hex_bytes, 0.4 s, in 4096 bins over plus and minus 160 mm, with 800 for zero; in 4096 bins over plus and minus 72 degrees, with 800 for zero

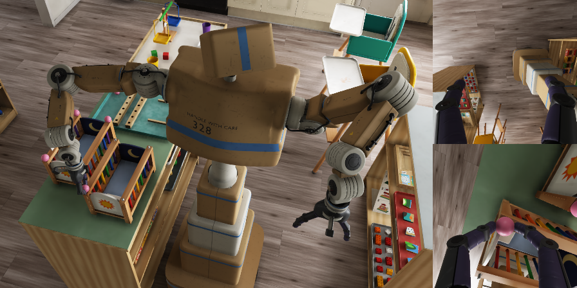R -478 1247 827, 0 100 0, -11 0 99, 25, tips 0 -21 145, 0 21 146. L 344 983 517, 0 100 0, -96 0 27, 126, tips 0 75 146, 0 -74 147. Base. Camera 1439, 3 76 65, 100 -4 0

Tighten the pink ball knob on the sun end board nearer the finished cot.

7F98028047F87FCDB2EC78007F681380081D81D8028047FF800800800000800800800800800800800800800
